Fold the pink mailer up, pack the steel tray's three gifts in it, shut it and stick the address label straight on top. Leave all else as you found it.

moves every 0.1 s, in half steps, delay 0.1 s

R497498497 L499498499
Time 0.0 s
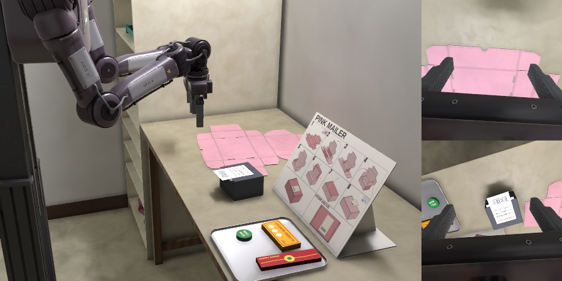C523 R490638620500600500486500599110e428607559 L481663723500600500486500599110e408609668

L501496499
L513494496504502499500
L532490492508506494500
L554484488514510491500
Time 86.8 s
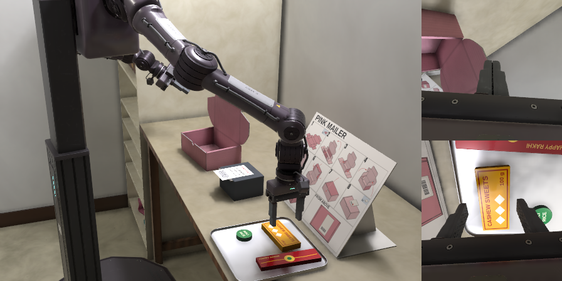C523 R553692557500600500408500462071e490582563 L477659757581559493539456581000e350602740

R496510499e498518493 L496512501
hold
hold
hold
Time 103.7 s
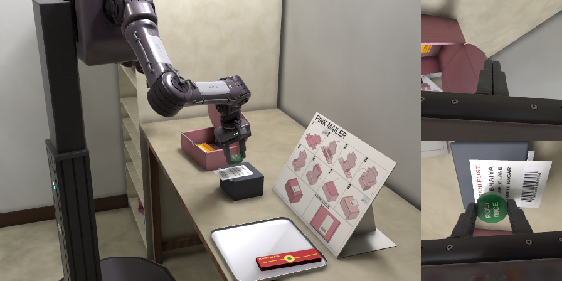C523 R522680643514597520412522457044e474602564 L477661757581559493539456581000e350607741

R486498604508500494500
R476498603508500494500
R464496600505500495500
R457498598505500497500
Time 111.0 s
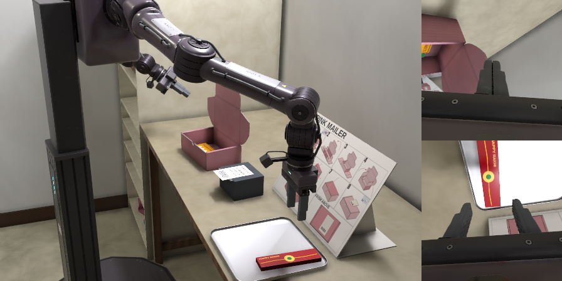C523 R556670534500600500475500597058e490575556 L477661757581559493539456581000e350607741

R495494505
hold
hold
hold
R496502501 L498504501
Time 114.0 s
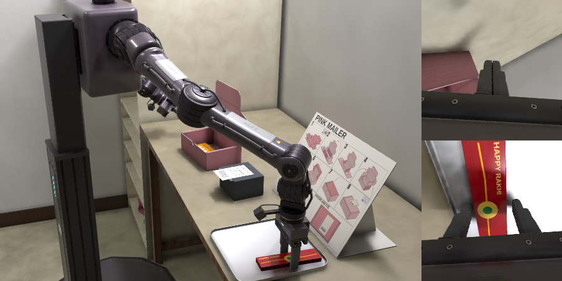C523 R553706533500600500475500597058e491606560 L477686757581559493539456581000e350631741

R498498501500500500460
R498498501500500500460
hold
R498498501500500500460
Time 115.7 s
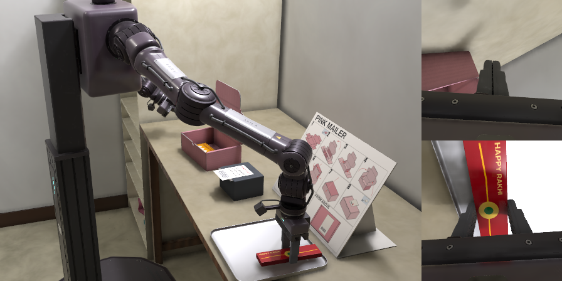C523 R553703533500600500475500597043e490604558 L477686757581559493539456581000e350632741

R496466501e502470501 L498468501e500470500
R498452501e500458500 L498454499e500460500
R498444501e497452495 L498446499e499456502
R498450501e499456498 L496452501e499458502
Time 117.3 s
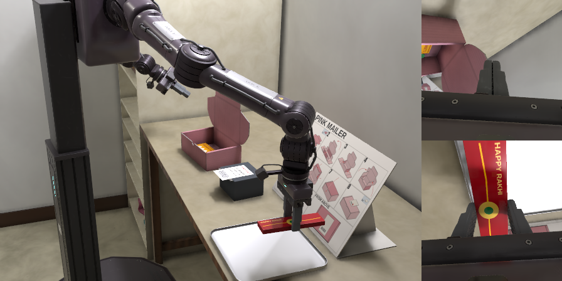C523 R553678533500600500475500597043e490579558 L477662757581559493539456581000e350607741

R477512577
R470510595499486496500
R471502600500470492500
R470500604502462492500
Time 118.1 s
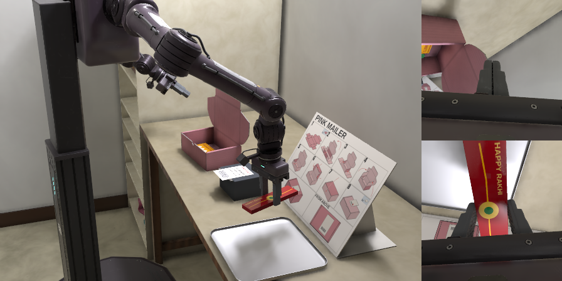C523 R542681575509600502439504579043e481568548 L477662757581559493539456581000e350607741

R470496602500460492500
R472496602502460492500
R472498600503462490500
R474498601503462490500
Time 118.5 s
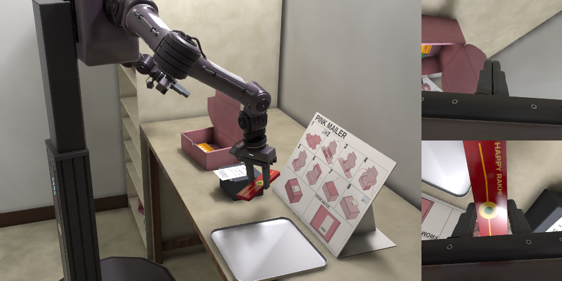C523 R536680597514599506419508557043e480572549 L477662757581559493539456581000e350607741

R472498602500460492500
R473496600500460492500
R473496600501462490500
R473498600501462490500
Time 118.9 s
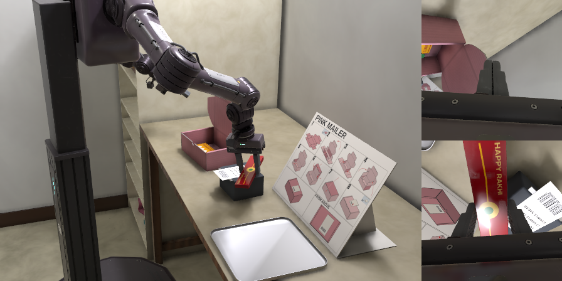C523 R531680616518598511407513534043e480581552 L477662757581559493539456581000e350607741

R470498602501460490500
R470496602502460492500
R473496600502462492500
R473498598501462490500
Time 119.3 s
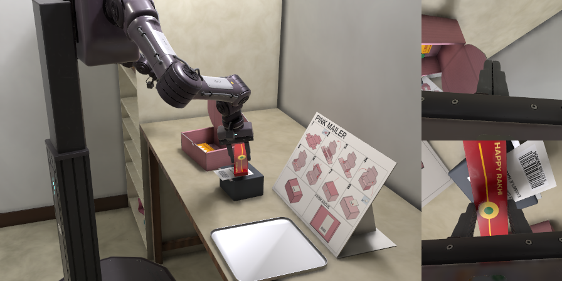C523 R525680639520596517402519505043e480592559 L477662757581559493539456581000e350607741

R469498599501462490500
R463498598502470494500
R460498595501478496500
R458498594501484496500
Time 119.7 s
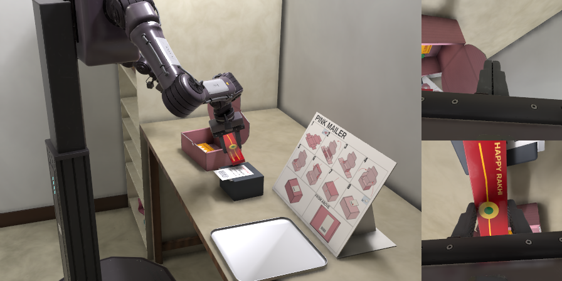C523 R517680664520595523406525479043e483605573 L477662757581559493539456581000e350607741

R456500594501486496500
R456500594501486496500
R456498594501484496500
R454498593501484496500
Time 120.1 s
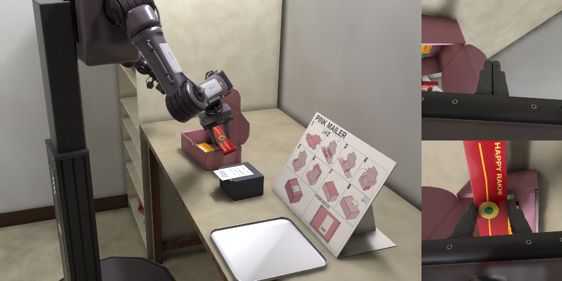C523 R508680685520595526410528468043e483613589 L477662758581559493539456581000e350607741

R455502589499486498500
R465522573488488505500
R475546553477490515500
R486568529467496522500
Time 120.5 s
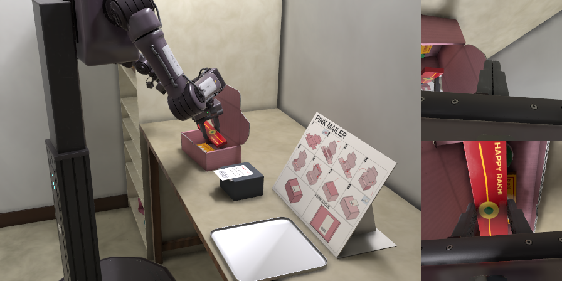C523 R501684700516596521412524458043e483618603 L477662758581559493539456581000e350607741

R495578509464500525500e485498624 L499498498
R497568497474500520500e489494586
R496550493489500509516e497496534
R498528491
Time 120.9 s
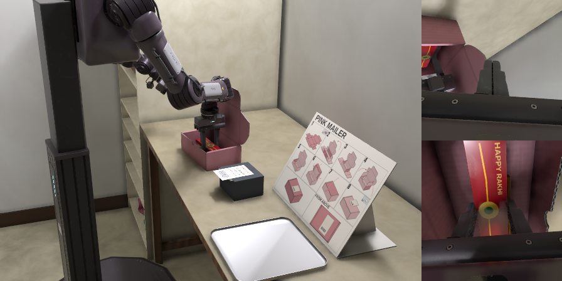C523 R500700703500600499411499455043e480618628 L477662758581559493539456581000e350607740

R500512494501500498500
hold
R500500500
hold
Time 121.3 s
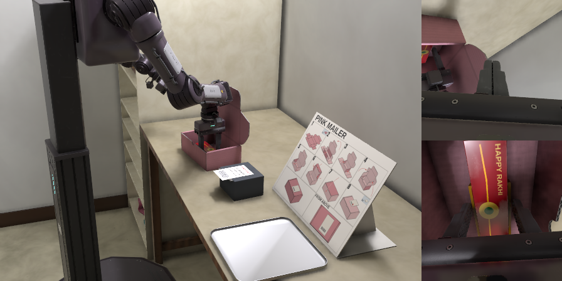C523 R500702703500600499411500455059e480618628 L477662757581559493539456581000e350607740

hold
hold
hold
hold
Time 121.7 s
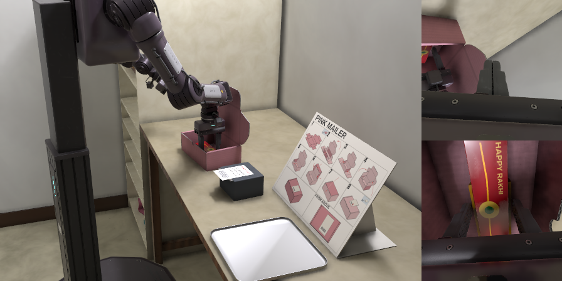C523 R500702703500600499411500455059e480618628 L477662758581559493539456581000e350607740

hold
R499500496
R500500494
hold
hold
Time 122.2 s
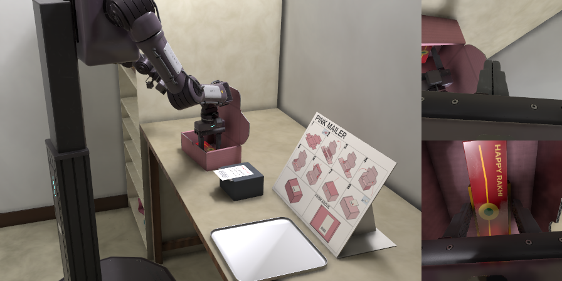C523 R500702702500600499411500455059e480618627 L477662758581559493539456581000e350607740

R501492498502500501500
R500458500506500500500
R499420498515500498500
R502406492533500494500
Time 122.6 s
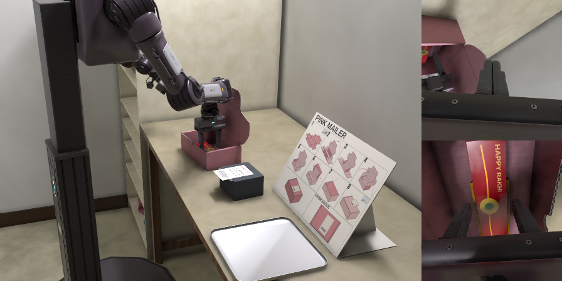C523 R500693703501600505411503455059e479620623 L477662758581559493539456581000e350607740

R503414480546500492460 L500492492505500497500
R506442456549494488460 L505466468522502489500
R508468432550486483460 L508438442540506482500
R510484418549482478500 L509424430549506478500
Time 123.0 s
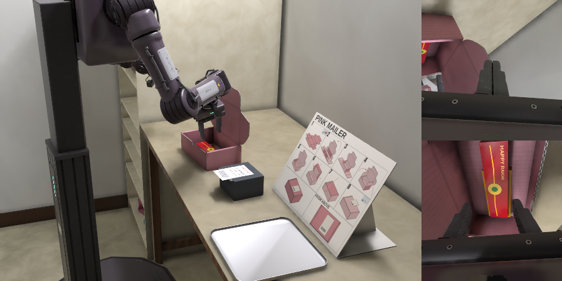C523 R501681694508592539414527456059e477618591 L478655752585553499537442572000e346606735

R513492416549484474500 L508422432552504477500
R510500434536490466500 L509426436552504477500
R506506454520496456460 L515428438550504476500
R503512474506504448460 L532438443546504477500
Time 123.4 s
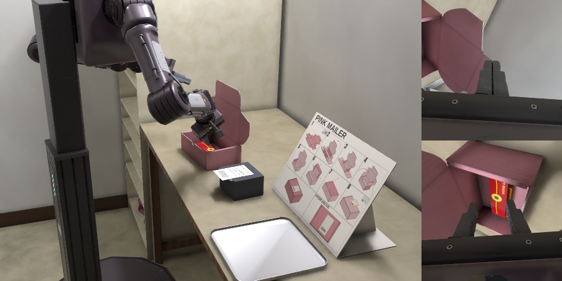C523 R503680680524575562429557459027e471605565 L481638736593535514527413542000e341605722

R499516481497512443500 L550452445543504481500
R496518484493514442500 L570470451537504485500
R496516484492514446500 L583482454530504488500
R497508489493510465500 L589488456527504487500
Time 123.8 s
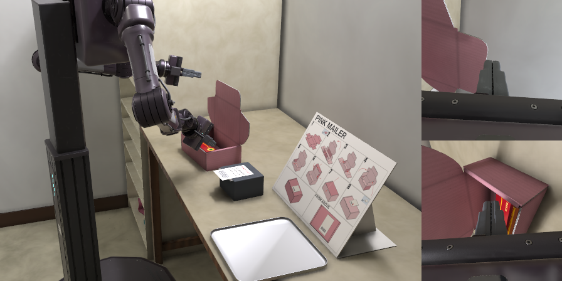C523 R503684677556560557453580462000e459611568 L496631726596519519516403516000e353616714

L588490458526504488500e585546471
L588502460519502493500
L582512466
L549510480502500499500
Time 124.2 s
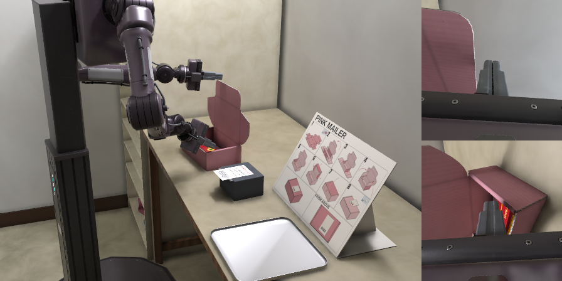C523 R503684676561558555457582461000e457613569 L513631718598511519511401502000e367623709

L512502493
R496498501
hold
hold
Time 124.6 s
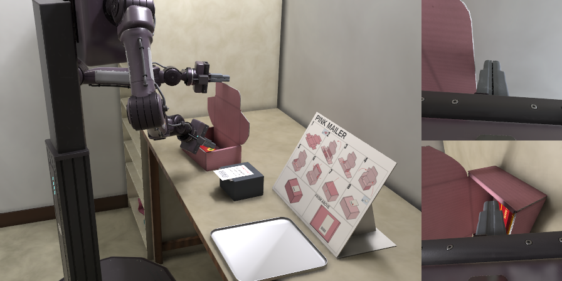C523 R503684676561558555457582461000e457613569 L517632716598510519510401502000e374625707

hold
L499500504
R499500502 L499500504
hold
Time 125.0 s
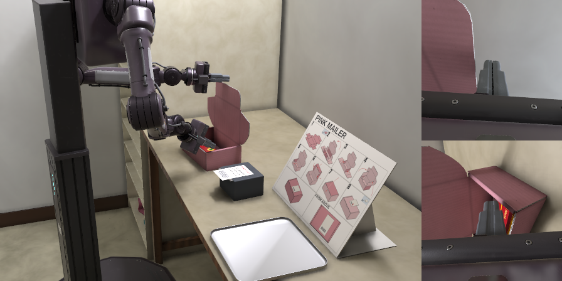C523 R503684676561558555457582461000e457613569 L518632717598511519510401502000e374625708

hold
hold
R496506499 L494498498
R496514499 L491500495
R496518499 L493508496
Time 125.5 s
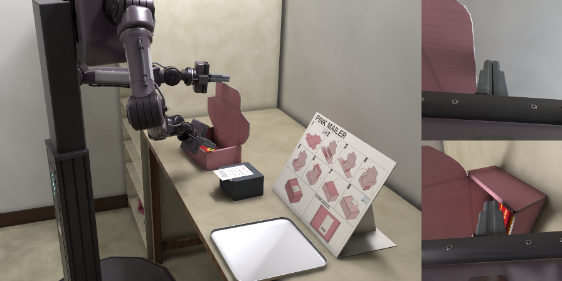C523 R503686676561558555457582461000e457614570 L517632716598510519510401502000e373625707

R498514499 L494514498
R498510499 L496516499
R498508499500500500500 L496516499
L496510499
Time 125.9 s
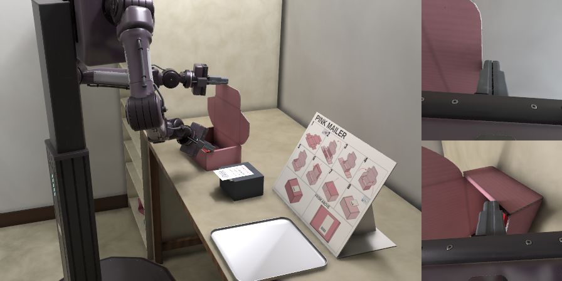C523 R502687676561557555458582462000e457614570 L516635716598510519510401502000e373625707

L492508498
L485510494
L476510489
L463514484
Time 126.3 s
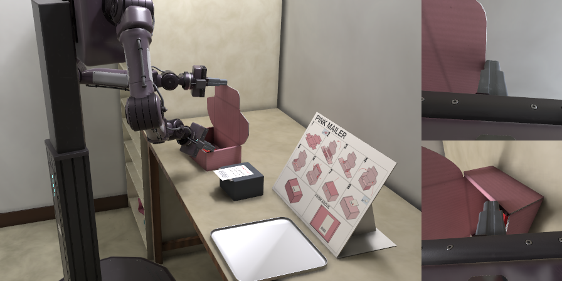C523 R502687676561556555458583463000e457614571 L514635715598509519509400502000e371624707

L456520480
L458524480
L465530484
L469536485
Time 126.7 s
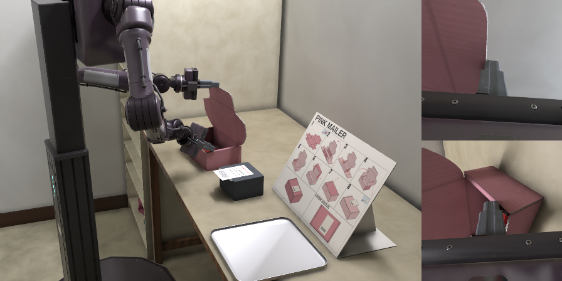C523 R502687676562556555458583463000e457614571 L507636711598508519508400502000e365622706

L469542485
L473550486
L480558490
L493556502
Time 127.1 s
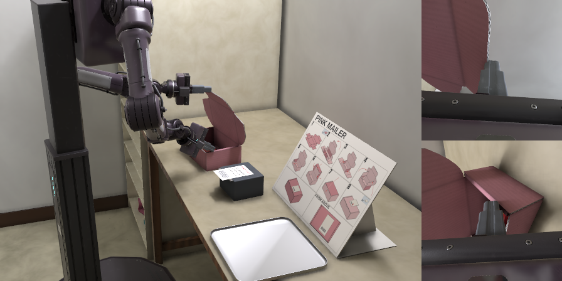C523 R502687676562556555458583463000e457614571 L499643707598508519508400502000e359619706

L502550509
L503544505
L501538496
L504534493e514504485
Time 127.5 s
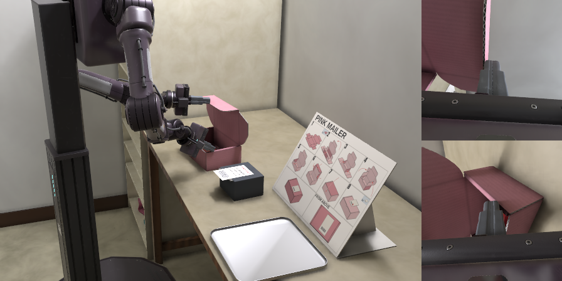C523 R502687676561556555458583463000e457614570 L499653707598510519509400502000e361620706

L501530490
L463518492
L423504500498502501540
L417498537500500500540
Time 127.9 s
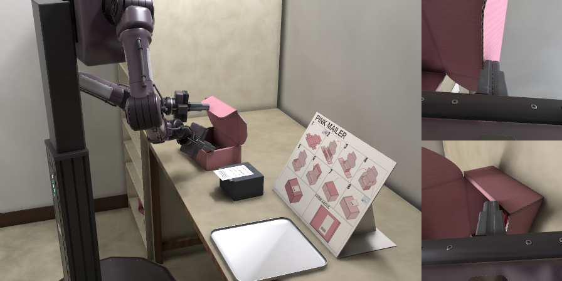C523 R502687676561556555458583463000e456614571 L497657706598510519510400502000e360619704

R499502498498500501540 L431498570500500500540
R508470488498500501540 L446500591500500500540
R522436473498500501540 L458502594500500500540
R545430458500500500540 L470504593499500504540
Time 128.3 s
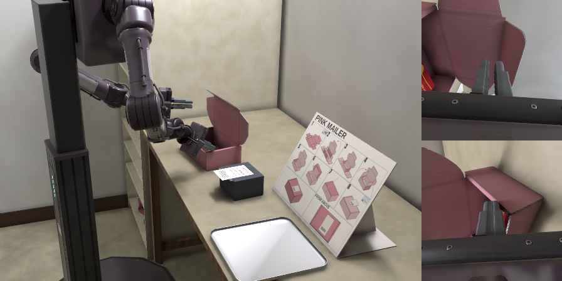C523 R504682674561557555458582462000e459610566 L480657722598511519510401502022e346610716

R561442450500498500540 L485506591497498512540
R573450452500498500540 L509506589493496527540
R579454462500500500540 L529506583486494542532e516504542
R586458480498506506540 L540508580484492550500e533516544
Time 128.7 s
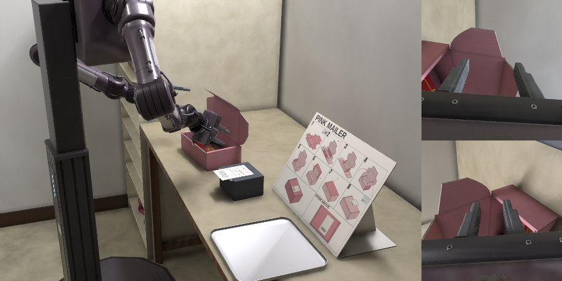C523 R518670664561557555458582461046e469597556 L479659742595526520525403507080e346609727

R591464500495508509537 L545508577486492550500e554526554
R589468522495510511500 L552506568487494546500e575534558
R582472543495508509500 L562500554489494539500
R564470563496504505500 L577488529494496521500
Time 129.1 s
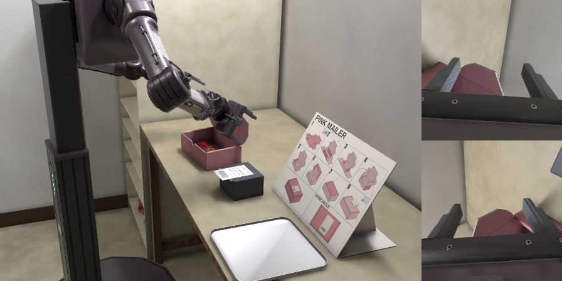C523 R538662666560563550450578462090e477597561 L491660757578559520556419518090e362616738

R547470571 L582482504498500508500
R523480546 L551486495
R505492514 L516492496
R494496498
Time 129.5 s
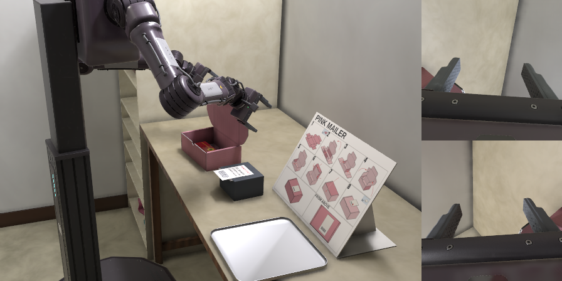C523 R547658678560564548448576462090e480603569 L505658760574564520561423520090e374620740

L495498496
hold
hold
hold
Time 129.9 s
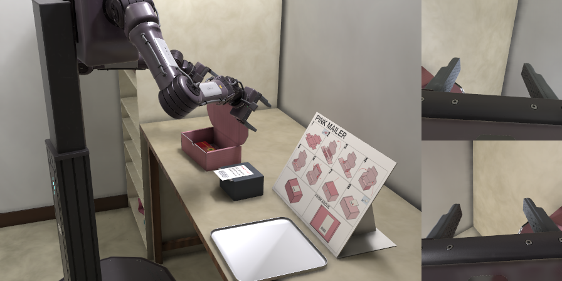C523 R547658677560564548448577462090e480603569 L505658759574564520561423520090e374620740

R498500499 L499500498
R498500499
hold
L498500499
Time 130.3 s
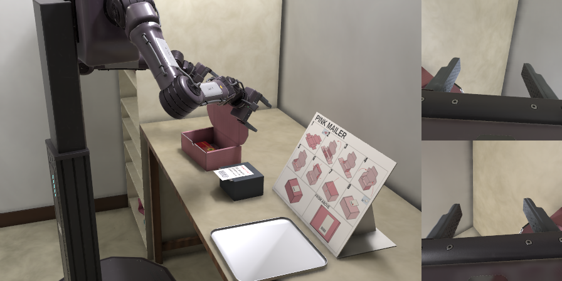C523 R547658678560564548448577462090e480603569 L505658759574564520561423520090e374620740

hold
R495498505 L502498494
R489496516502500499500 L509498484502498499500
R488496520 L512498478
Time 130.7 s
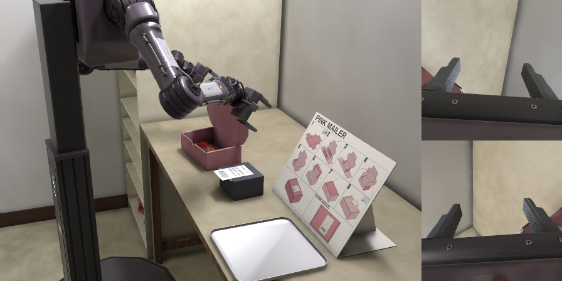C523 R546658679560564548449577462090e480604570 L506658758574564520561423520090e375620739

R489498518 L507498481
R487498509501502498500 L500498485
R479498500502504499500 L488498484501498496500
R466498495505510497500 L475496477500490494500
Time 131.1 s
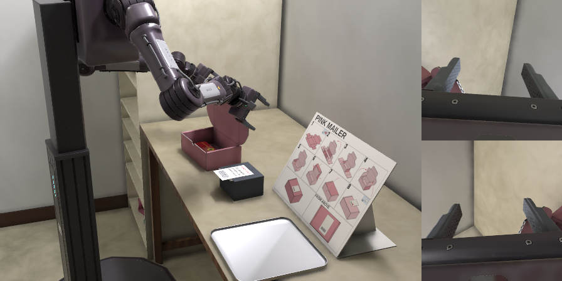C523 R545658681561563548449578463090e479605571 L507658755574563522560423519090e374620739

R453496489509520496500 L463496469496480491500
R446496492511526497500 L463496463496474491500
R449498498508526500500 L469498460495474495500e495512457
R454502508503520503500 L480502459496480499500
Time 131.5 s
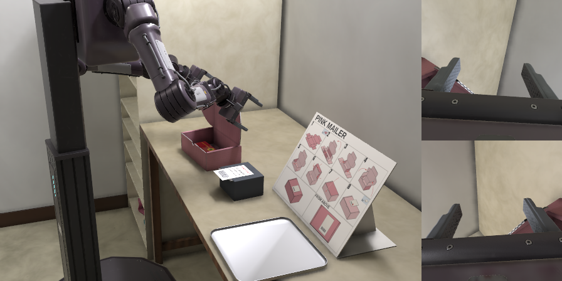C523 R536657678569560541447580473090e475609572 L499657750573560533553420528090e369621733

R455502519 L489502456
R459500528501502502500 L499500452498498499500
R465498536501496502500 L507500452498504499500
R476502535499486502500 L513502460499514502500
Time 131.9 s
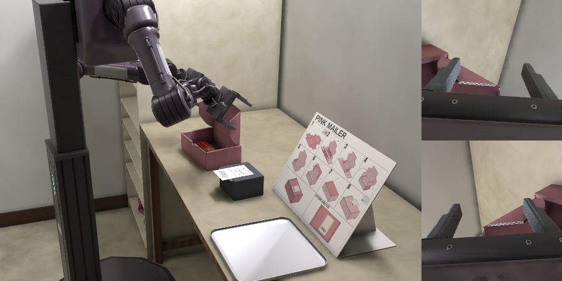C523 R527657682570561537444579476090e473613578 L498658740571561536552421532090e371623729

R490508530497474503500 L518508474498526506500
R498510524496466507500 L517510484496534507500
R495506519495462509500 L514506487493538509500
R490504514495462509500 L508504486495538511500
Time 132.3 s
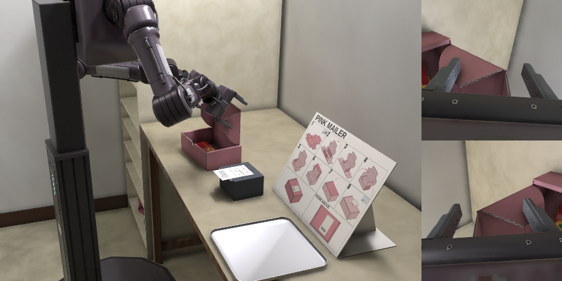C523 R526659688559565548447576463090e475610574 L502659735574565520561424521090e371621733

R489504511495464509500 L504504486497536510500
R482508503499470504484 L490508485499530502484
R472514490508478492500 L474514482502522486500e464486505
R463518484517484482500 L466516480505516474500e445478497
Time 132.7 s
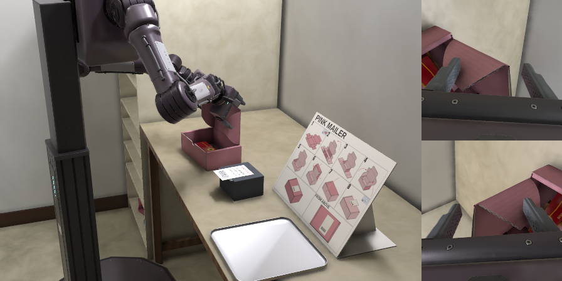C523 R523661690544567560456574450090e476606569 L502661733574567501567426506090e369620736

R464512482520488474500 L464512482508512471500
R465518482516490473500 L467514483510510470500
R473520486516490473500 L475516485511510468500
R474520489516490471500 L475520485512512470500
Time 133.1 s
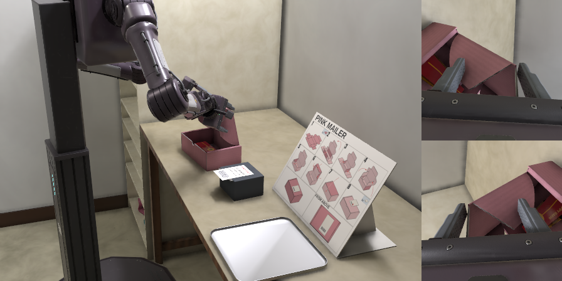C523 R516663686548551571473586456075e472604565 L495664729586552498552414496075e360616736

R474522489517490469500 L475522485514510471500
R472524488517492469500 L475524485515508469500
R474524489516494471500 L475526485513506468500
R476524489516496473500 L478526488514506473500
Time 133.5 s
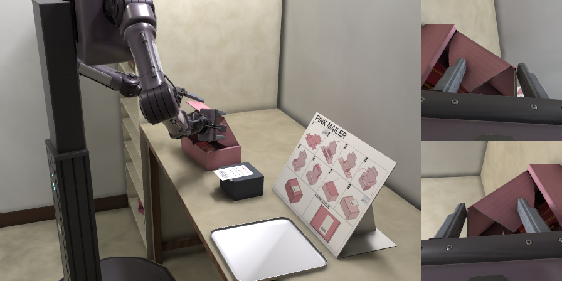C523 R510668684551528581498595469075e465608565 L489668726596527495526405483075e355614733

R480526490514496473500 L482526491515506475500
R484524491512496472500 L484526491515504475500
R486524492509496474500 L485524494517504478500
R489518493506498479500 L488518497512502485500
